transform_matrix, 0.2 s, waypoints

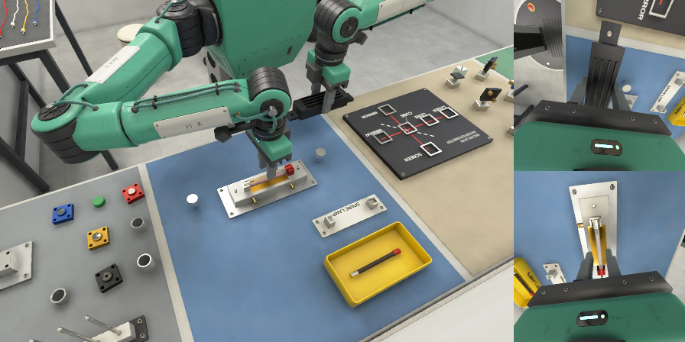R 492 -259 80, 0 1 -100, -100 9 0, 24. L 417 -42 121, 0 0 -100, 99 -17 0, 44. Base. Camera 832 -506 606, -52 33 -79, 55 83 -1
right matrix: -0.085 -0.996 -0.002 0.492 -0.996 0.085 0.008 -0.259 -0.008 0.003 -1.000 0.080; gripper: 0.024
left matrix: 0.167 0.986 -0.001 0.417 0.986 -0.167 0.003 -0.042 0.003 -0.001 -1.000 0.121; gripper: 0.044
base: 0.000 0.000 0.000

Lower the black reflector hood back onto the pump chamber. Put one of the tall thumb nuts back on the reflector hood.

right matrix: 0.284 -0.959 -0.004 0.483 -0.959 -0.284 0.006 -0.288 -0.007 0.002 -1.000 0.098; gripper: 0.028
left matrix: 0.167 0.986 0.000 0.419 0.986 -0.167 0.002 -0.048 0.002 0.000 -1.000 0.122; gripper: 0.038
